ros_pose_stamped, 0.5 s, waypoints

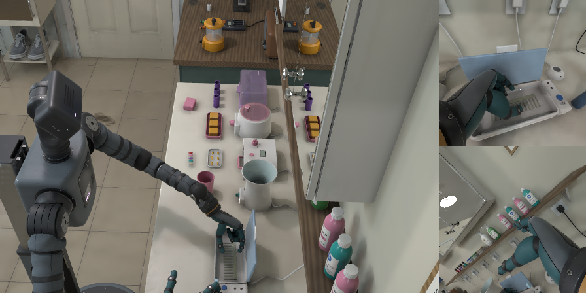R 452 -336 397, 42 91 2, 88 -41 23, 96, tips 15 -12 123, 21 106 124, 4 106 125, -13 107 122, -28 104 102. L 552 -9 68, 6 -61 -79, -100 -5 -4, 26, tips 15 -18 125, 15 -74 126, 6 -44 74, -10 -40 66, -21 -39 60. Camera 508 -946 1396, 0 74 -68, 100 2 2
right_pose: {position: {x: 0.4522, y: -0.3363, z: 0.3970}, orientation: {x: -0.544, y: -0.441, z: -0.641, w: 0.313}}
right_gripper: {position: 0.0960}
right_thumb: {thumb_x: 0.0149, thumb_y: -0.0120, thumb_z: 0.1231}
right_index: {index_x: 0.0211, index_y: 0.1056, index_z: 0.1242}
right_middle: {middle_x: 0.0039, middle_y: 0.1063, middle_z: 0.1253}
right_ring: {ring_x: -0.0126, ring_y: 0.1067, ring_z: 0.1216}
right_little: {little_x: -0.0281, little_y: 0.1044, little_z: 0.1022}
left_pose: {position: {x: 0.5518, y: -0.0089, z: 0.0677}, orientation: {x: 0.683, y: -0.656, z: 0.244, w: 0.209}}
left_gripper: {position: 0.0264}
left_thumb: {thumb_x: 0.0150, thumb_y: -0.0177, thumb_z: 0.1249}
left_index: {index_x: 0.0151, index_y: -0.0745, index_z: 0.1256}
left_middle: {middle_x: 0.0062, middle_y: -0.0437, middle_z: 0.0738}
left_ring: {ring_x: -0.0103, ring_y: -0.0401, ring_z: 0.0659}
left_little: {little_x: -0.0213, little_y: -0.0389, little_z: 0.0597}

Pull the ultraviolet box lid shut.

right_pose: {position: {x: 0.4520, y: -0.3362, z: 0.3970}, orientation: {x: -0.544, y: -0.442, z: -0.641, w: 0.312}}
left_pose: {position: {x: 0.5637, y: -0.0033, z: 0.1239}, orientation: {x: 0.616, y: -0.717, z: 0.316, w: 0.083}}
left_gripper: {position: 0.0254}
left_thumb: {thumb_x: 0.0149, thumb_y: -0.0189, thumb_z: 0.1249}
left_index: {index_x: 0.0150, index_y: -0.0746, index_z: 0.1251}
left_middle: {middle_x: 0.0062, middle_y: -0.0438, middle_z: 0.0740}
left_ring: {ring_x: -0.0104, ring_y: -0.0401, ring_z: 0.0654}
left_little: {little_x: -0.0206, little_y: -0.0390, little_z: 0.0591}
